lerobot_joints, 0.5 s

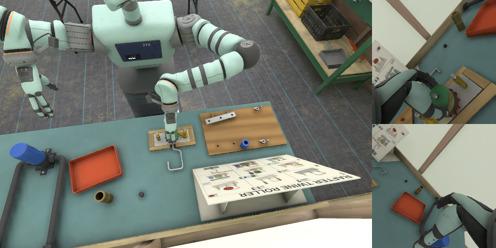R joints 141 99 -86 126 -114 101 -153, 449 -256 1096, 0 0 -100, 100 0 0, 81, tips 13 -10 103, 18 89 104, 3 90 105. L joints 112 58 -89 125 87 -92 125, 510 84 880, 0 0 -100, -100 0 0, 49, tips 12 -6 104, 20 -66 105, 5 -68 105. Torso joints 137. Base. Camera 821 86 1545, -46 9 -88, 16 99 2
{"right_j1.pos": 141.4, "right_j2.pos": 98.9, "right_j3.pos": -86.5, "right_j4.pos": 126.2, "right_j5.pos": -113.6, "right_j6.pos": 100.9, "right_j7.pos": -153.3, "right_grip.pos": 100, "right_thumb_x.pos": 12.6, "right_thumb_y.pos": -10.3, "right_thumb_z.pos": 103.3, "right_index_x.pos": 17.8, "right_index_y.pos": 89.0, "right_index_z.pos": 104.3, "right_middle_x.pos": 3.4, "right_middle_y.pos": 89.6, "right_middle_z.pos": 105.3, "left_j1.pos": 112.0, "left_j2.pos": 58.3, "left_j3.pos": -89.4, "left_j4.pos": 124.9, "left_j5.pos": 86.5, "left_j6.pos": -91.7, "left_j7.pos": 125.3, "left_grip.pos": 61, "left_thumb_x.pos": 11.7, "left_thumb_y.pos": -5.7, "left_thumb_z.pos": 104.3, "left_index_x.pos": 20.4, "left_index_y.pos": -66.4, "left_index_z.pos": 105.4, "left_middle_x.pos": 5.4, "left_middle_y.pos": -67.8, "left_middle_z.pos": 105.0, "t1.pos": 136.7, "forward.pos": 0.0, "left.pos": 0.0, "turn_left.pos": 0.0}

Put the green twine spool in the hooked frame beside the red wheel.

{"right_j1.pos": 141.4, "right_j2.pos": 98.9, "right_j3.pos": -86.5, "right_j4.pos": 126.2, "right_j5.pos": -113.6, "right_j6.pos": 100.9, "right_j7.pos": -153.3, "right_grip.pos": 100, "right_thumb_x.pos": 12.6, "right_thumb_y.pos": -10.3, "right_thumb_z.pos": 103.3, "right_index_x.pos": 17.8, "right_index_y.pos": 89.0, "right_index_z.pos": 104.3, "right_middle_x.pos": 3.4, "right_middle_y.pos": 89.6, "right_middle_z.pos": 105.3, "left_j1.pos": 111.6, "left_j2.pos": 58.1, "left_j3.pos": -89.6, "left_j4.pos": 125.1, "left_j5.pos": 86.0, "left_j6.pos": -91.6, "left_j7.pos": 125.7, "left_grip.pos": 43, "left_thumb_x.pos": 12.2, "left_thumb_y.pos": -11.3, "left_thumb_z.pos": 104.3, "left_index_x.pos": 19.9, "left_index_y.pos": -63.9, "left_index_z.pos": 104.9, "left_middle_x.pos": 5.5, "left_middle_y.pos": -65.4, "left_middle_z.pos": 104.5, "t1.pos": 136.8, "forward.pos": 0.1, "left.pos": 0.0, "turn_left.pos": 0.0}
